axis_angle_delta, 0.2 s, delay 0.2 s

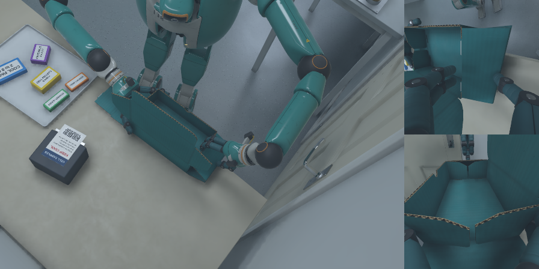R 454 59 889, 30 89 -34, 95 -31 3, 126, tips 0 -95 131, 12 93 134, -12 89 137. L 521 297 931, -13 -56 -82, 21 79 -57, 63, tips 0 46 146, 12 -34 146, -12 -34 147. Base. Camera 992 248 1963, -45 0 -89, -34 93 17

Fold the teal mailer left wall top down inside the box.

right position: 0.2 0.9 0.0; rotation: 0.09 -0.16 -0.98 0.3; thumb: 0.0 0.8 0.6; index: 0.0 -0.8 0.5; middle: 0.0 -0.4 0.2
left position: -0.5 -1.7 -0.4; rotation: -0.92 0.36 -0.16 3.7; gripper: 4.5; thumb: 0.0 -3.9 -0.9; index: 0.0 0.0 0.0; middle: 0.0 0.0 0.0
base: 0.0 0.0 0.0
